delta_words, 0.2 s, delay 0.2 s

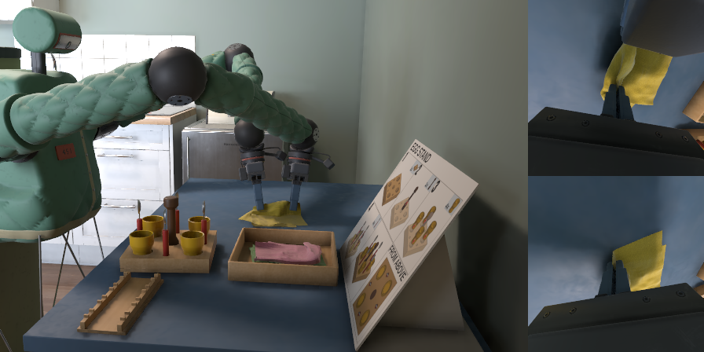R 89 393 1372, -13 96 -23, 6 -23 -97, 3. L -5 391 1367, 16 96 -23, 6 -25 -97, 3. Base. Camera 419, 0 22 98, 100 -2 0

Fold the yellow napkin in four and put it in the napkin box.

R up 2 open 17 L left 1 up 1 tipaway 0 open 17 B500500500
